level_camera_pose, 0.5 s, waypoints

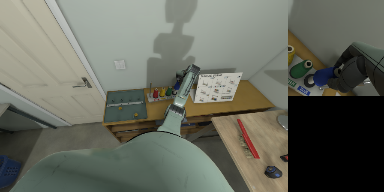R 336 663 657, 17 99 2, -20 1 98, 20, tips 20 28 149, 21 81 150, 8 54 76, -13 52 68. Base. Head 24 54. Camera 865, 0 81 59, 100 0 0
R584666414517599502480501598020t500500500i500500500m500500500r500500500 B500500500 E500500

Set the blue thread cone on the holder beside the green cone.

R584677414517599502480501598005t502516497i502485496
